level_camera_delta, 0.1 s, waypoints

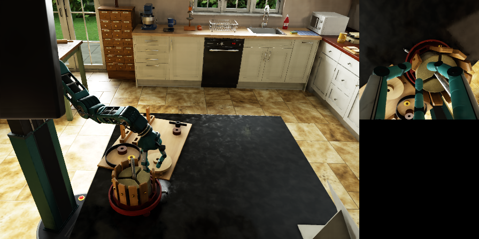R -107 755 841, 3 98 -18, -99 0 -16, 40, tips 0 -29 153, 25 14 152, -24 14 152. Base. Camera 952, 1 53 85, 100 -2 0

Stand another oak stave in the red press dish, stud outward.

R503498508496490504499t500500500i499500500m500500500 B500500500
